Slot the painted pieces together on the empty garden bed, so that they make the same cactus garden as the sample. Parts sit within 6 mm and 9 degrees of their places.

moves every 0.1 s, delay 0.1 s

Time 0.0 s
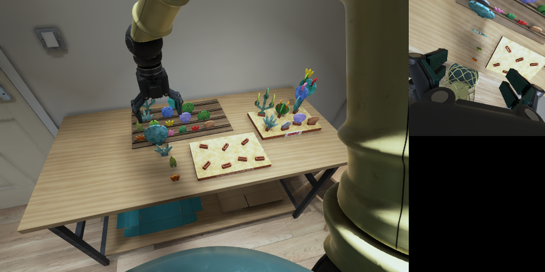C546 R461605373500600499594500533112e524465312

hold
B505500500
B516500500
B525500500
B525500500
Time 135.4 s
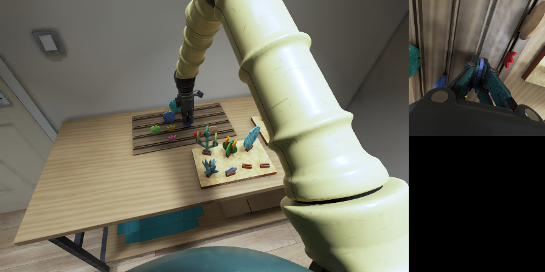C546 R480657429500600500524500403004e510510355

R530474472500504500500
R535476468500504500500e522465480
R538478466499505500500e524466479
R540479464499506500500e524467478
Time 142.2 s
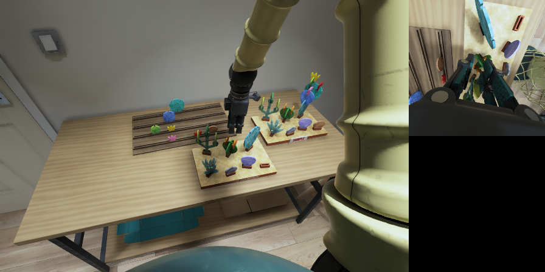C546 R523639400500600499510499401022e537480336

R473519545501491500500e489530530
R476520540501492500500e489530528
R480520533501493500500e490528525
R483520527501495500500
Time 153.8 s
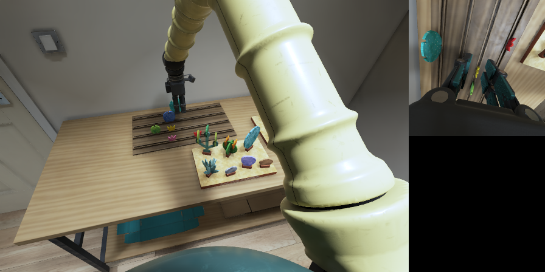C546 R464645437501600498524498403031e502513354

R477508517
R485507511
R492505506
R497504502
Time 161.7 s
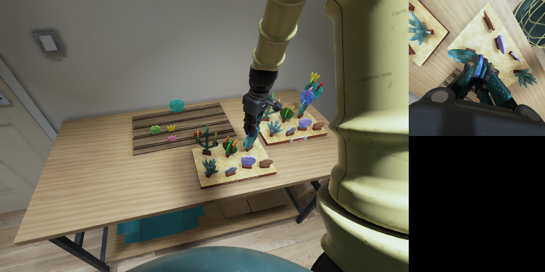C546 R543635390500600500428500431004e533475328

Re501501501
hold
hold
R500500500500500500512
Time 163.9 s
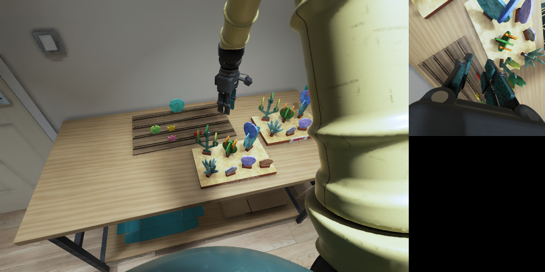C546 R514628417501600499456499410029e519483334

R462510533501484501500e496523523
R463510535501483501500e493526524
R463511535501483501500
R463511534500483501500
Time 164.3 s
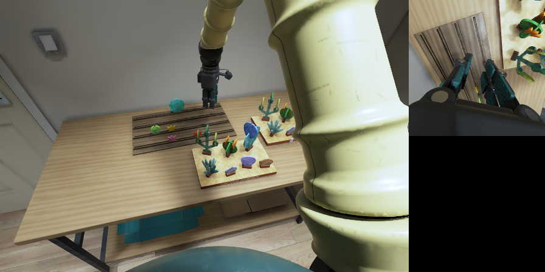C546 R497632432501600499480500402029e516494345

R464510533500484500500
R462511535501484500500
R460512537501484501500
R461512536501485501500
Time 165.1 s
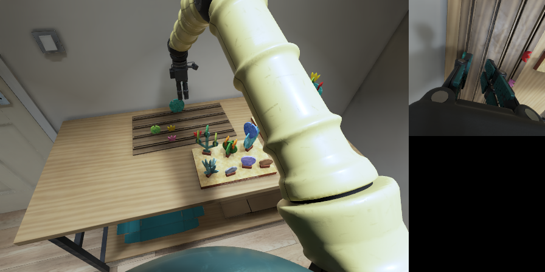C546 R468641459500600499521499402029e506527363

R487508512501497501500
R493505506501498501500
R497503502
R499501501
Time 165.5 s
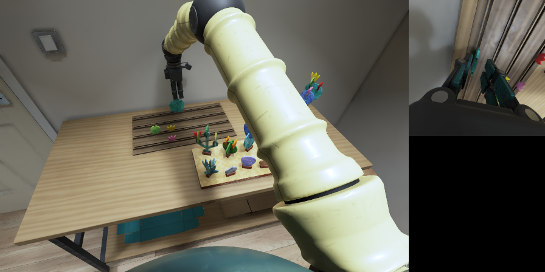C546 R463645464500600499526499403029e504533365

hold
hold
hold
hold
R496506499
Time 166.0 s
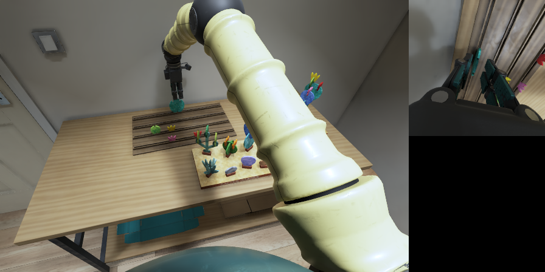C546 R463645464500600500526500403029e504533365

R493514498500501500500
R494525498
R497531499
R499530500
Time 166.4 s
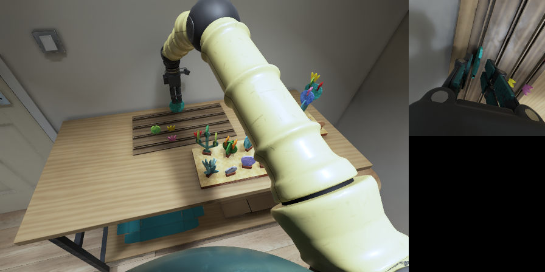C546 R461655464500600499525499403029e502540366

R500525500
R500517500
R500511499
hold
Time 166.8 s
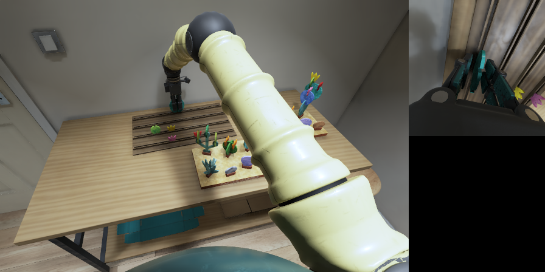C546 R461663464500600500525500403029e501545368

hold
hold
R500500500500500500471
hold
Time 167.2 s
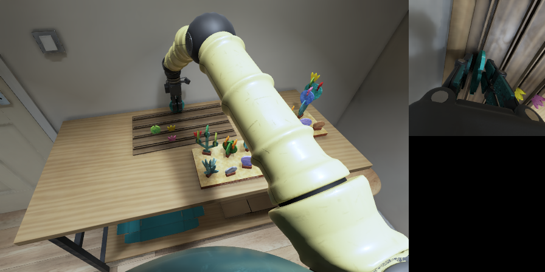C546 R461663464500600500525500403029e501545368

hold
hold
hold
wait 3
R500496500
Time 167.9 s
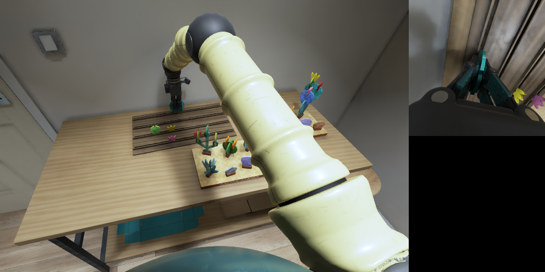C546 R461663464500600500525500403004e501545368

R500492499
R502485498
R505480496500501500500
R514477490500504500500
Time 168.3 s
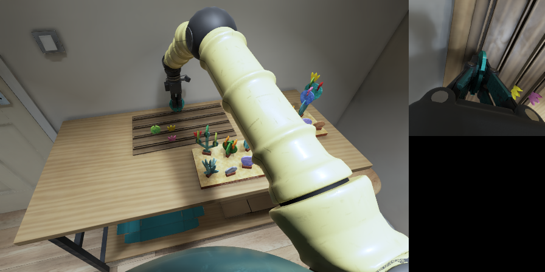C546 R463657462500600500523500403004e502540366

R524476482500507500500
R533476476500509500500
R539478472499511500500
R543480469499513500500e521455484
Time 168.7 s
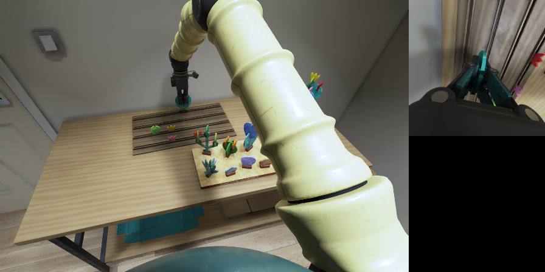C546 R477647452499600501509501400004e508520360

R544482468499514500500e521458483
R542484469499514499500e518463482
R539485472499513499500e515469483
R539486473499514499500
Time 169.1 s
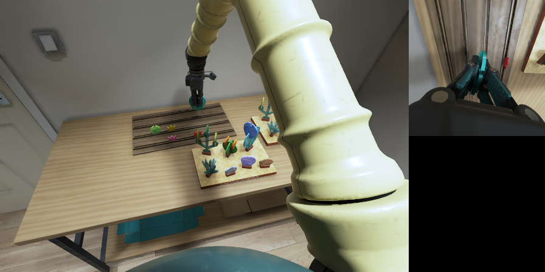C546 R493641440500600501490501400004e516503352

R539486471499515500500
R541485470499515500500
R541484470499515500500
R540485471499515499500
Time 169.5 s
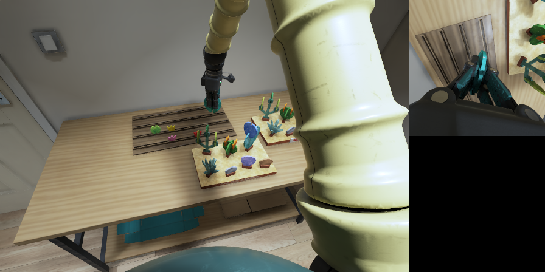C546 R511634427499600501468500405004e523490344

R540486471499514499500e515476481
R539486472499514500500
R540486472499514500500
R542486470499514499500
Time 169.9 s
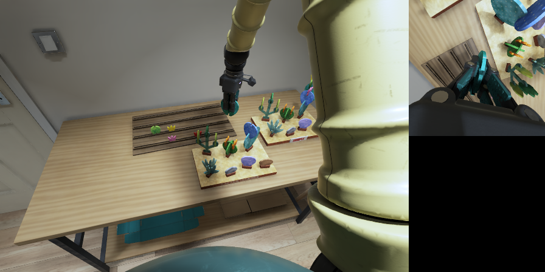C546 R528629415499600500449500414004e530480335

R543485469500513499500
R542487469500512499500e518482479
R540490471499511500500
R536495475499509500500
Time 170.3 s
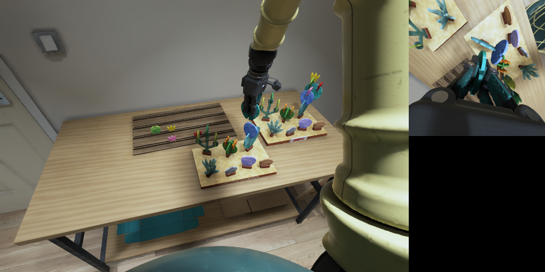C546 R549623400499600500432499427004e538472326

R529500479499507499500
R520505485499505499500
R512508492500504499500
R506508496
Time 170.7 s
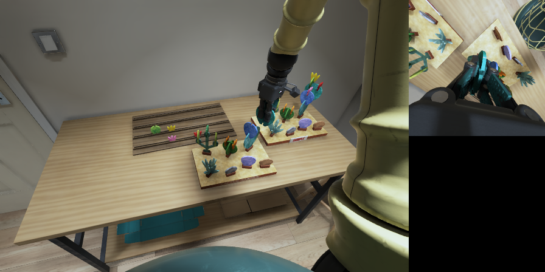C546 R557625394500600500427500432004e542470324

R501505499
hold
R499500500
R500500500
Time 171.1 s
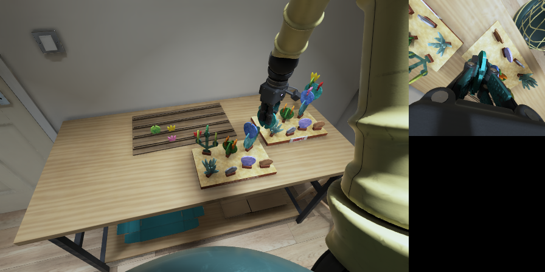C546 R557626394500600500427500432004e542471325

hold
hold
hold
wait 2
R495500504
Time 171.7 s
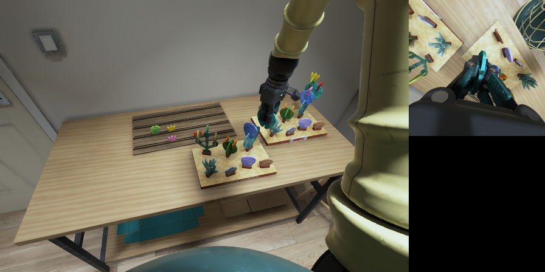C546 R557626394500600500427500432004e542471325

R491501508499499501500
R488503510
R489506510
R494508507
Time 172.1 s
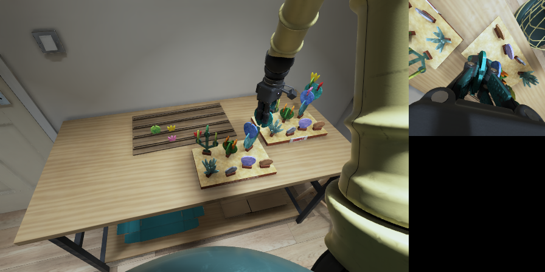C546 R553627397499600499427499431004e539473328

R498510502
R500510499500500501500
R500509499
R499508500
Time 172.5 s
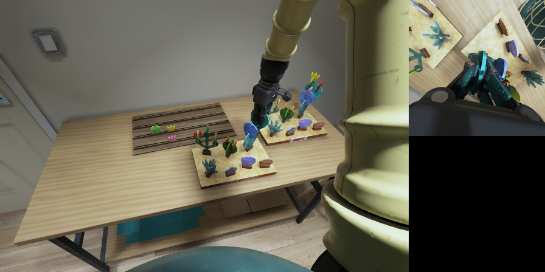C546 R552632399498600499427498431004e540476331

R499506500
R499503499
R500501499
hold
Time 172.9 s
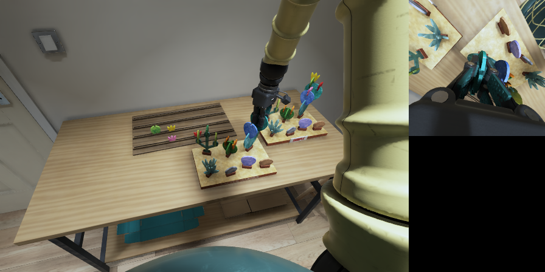C546 R552634399499600499427498431004e540477332

hold
hold
R499503500
R500505500
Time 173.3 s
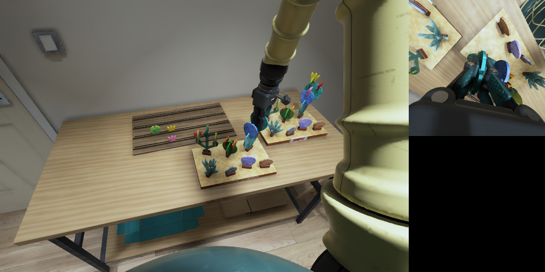C546 R552635399499600499427498431004e540477333

R500504500
hold
hold
hold
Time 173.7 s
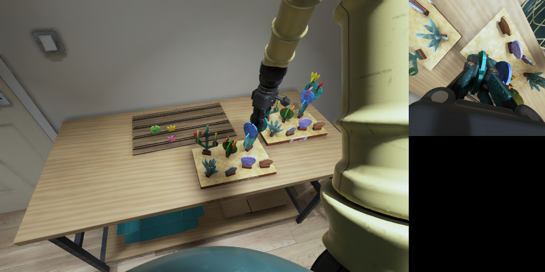C546 R552636399499600499427498431004e541478333

hold
hold
R500500500500500500512
Re502500500
hold
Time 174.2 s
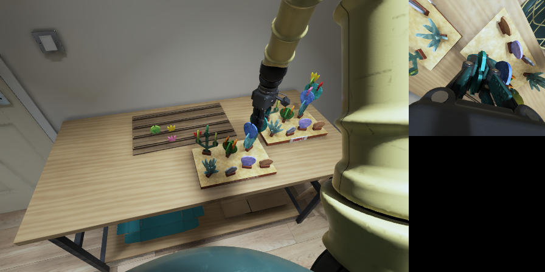C546 R552636399499600499427498431018e541478333

hold
hold
R499499499
hold
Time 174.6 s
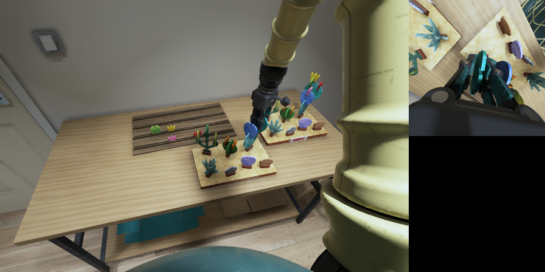C546 R552636399499600499427498431018e541478333

hold
hold
R500496500
R500491500
R500481500
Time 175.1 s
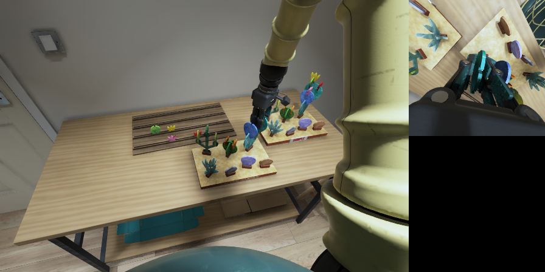C546 R552634399498600499427498431018e541477332

R499472499e497486482
R497463499500499499500e496482476
R492460500500498499500
R478473503500494500500
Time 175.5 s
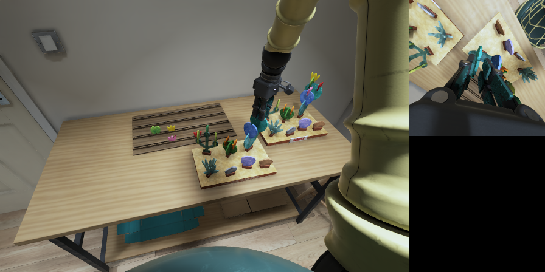C545 R549618399499600499429499429018e539470322

R462492505500490500506
R453508507499487500500
R450516507499486500506
R451520505500484501500e485512514
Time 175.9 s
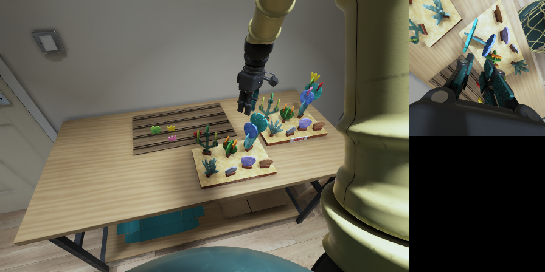C546 R532620401500600498442498418028e530471323

R452522505501483501500e488514515
R454522505501483501500e486515516
R455522505501483500500e485515516
R456522505501482500500e485516516
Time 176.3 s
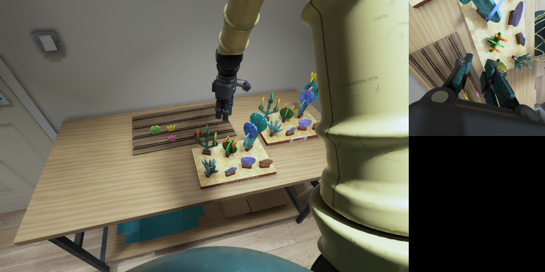C546 R509631404500600499468499405028e523478330

R457522505500483501500
R458521505500484501500
R458520505501484501500
R455522505501483501500
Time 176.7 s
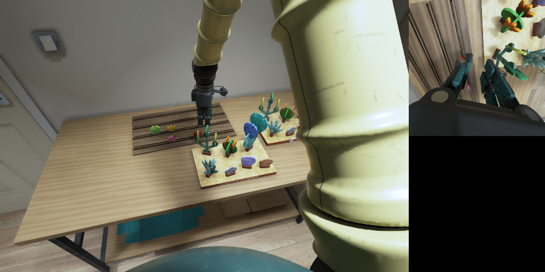C546 R491640406500600499493499400028e514486336

R452524505501482500500
R453525506500484500500e479525515
R456523505500486501500
R463521504501488501500
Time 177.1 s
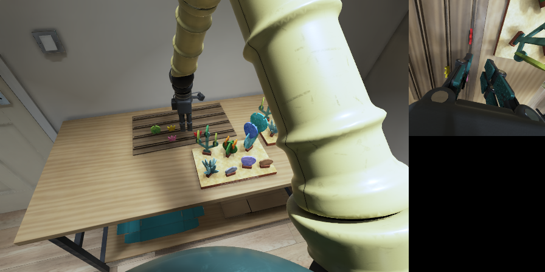C546 R473650408500600499515499401028e505497342

R470518503501491501500
R478514502501494500500
R486511502500496500500
R492508501
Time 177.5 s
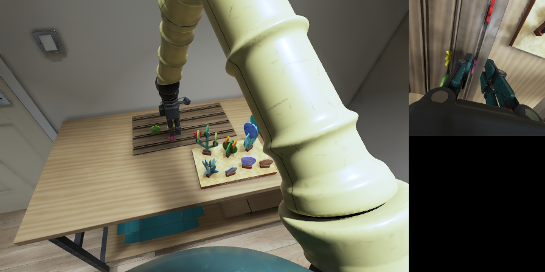C546 R463657410500600499525499403028e498504345

R497504500
hold
hold
R500500500
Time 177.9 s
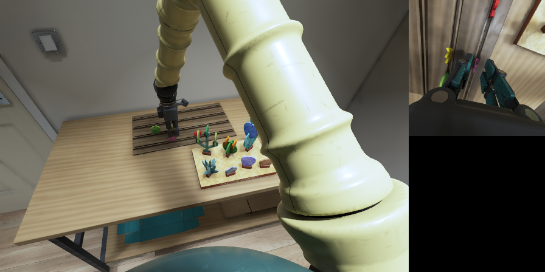C546 R462658410500600499525499403028e498505346

hold
hold
hold
R497504499
R494509498
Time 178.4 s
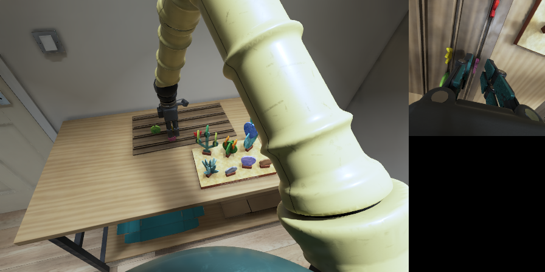C546 R461659410500600499525499403028e497505346

R495514499
R497515499
R499512499
R500507500
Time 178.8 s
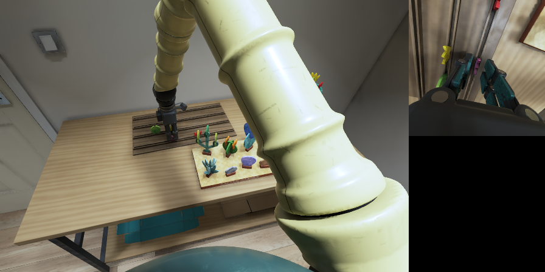C546 R460664409500600499525499403028e495509348

R500504500
hold
hold
R500499499501500500472
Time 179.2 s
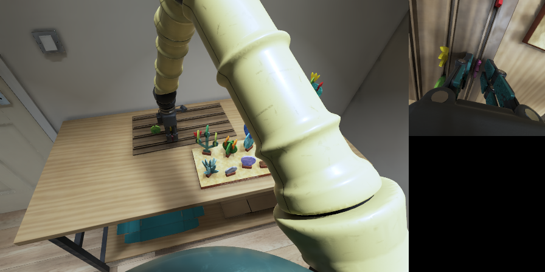C546 R460666409500600499525499403028e494510348

hold
hold
hold
hold
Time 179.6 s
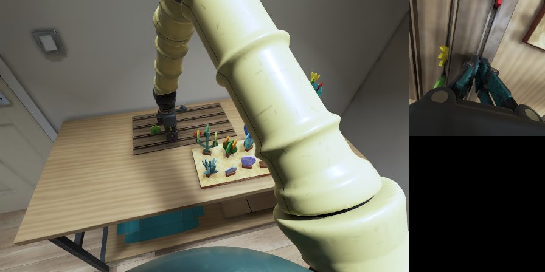C546 R460665409500600500525500403004e494510348

hold
R500500500
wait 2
R500497500
R500492500
R502486499
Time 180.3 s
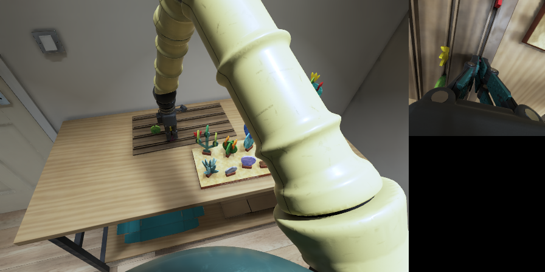C546 R460664409500600500525500403004e494509347

R505480499499499500500e512486496
R515475497499497500500e520480495
R526472496500496500500e525475492
R535470494500495500500e532471491
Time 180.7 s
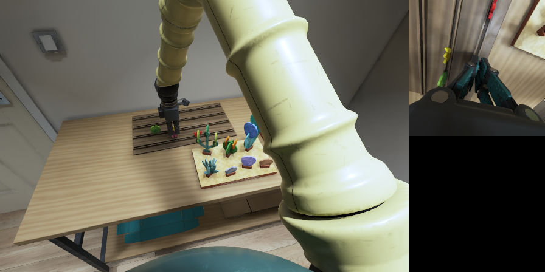C546 R468652408500600500530500405004e502500344

R541470493500494500500
R546472492499493500500
R549473491499492499500
R547475492499492499500
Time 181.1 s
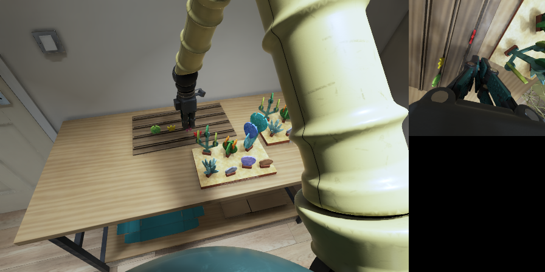C546 R486641405499600500539500408004e519487339

R543477493500492499500
R543478493500492499500e540481488
R544478492499492499500
R544477492499492500500
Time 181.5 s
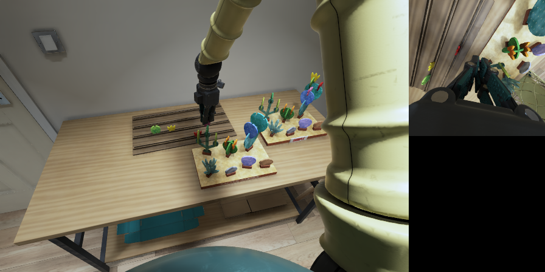C546 R507630401499600500551500414004e537479334

R544477493500492500500
R546476492500492499500
R548476492500492499500
R546477492499493499500e543488479
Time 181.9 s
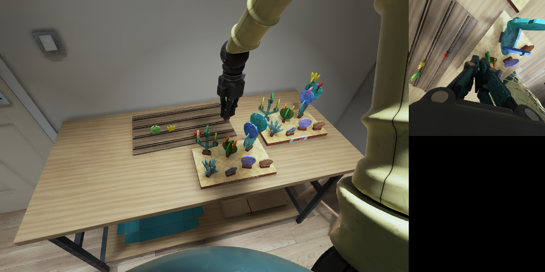C546 R528620397499600500561501421004e556472325

R544478493499493499500
R540482494499494499500
R533485494500496499500
R525490496500498499500
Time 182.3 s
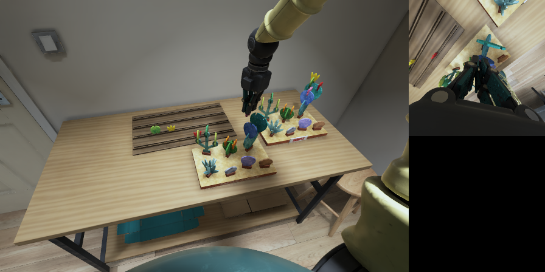C546 R544612395499600500567500426004e571468316

R518495497500499499500
R510499499
R504501500
hold
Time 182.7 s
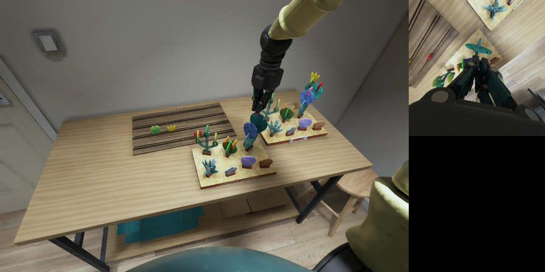C546 R548612394500600500568500427004e574468314

hold
R500500499
hold
hold
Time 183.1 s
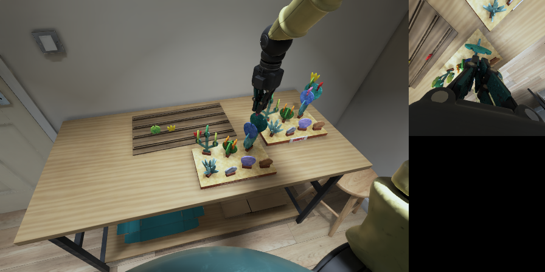C546 R548612394500600500568500427004e574468314

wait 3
R495503497500499500500
R491507493
R489510491500499500500e496501503
R489511491
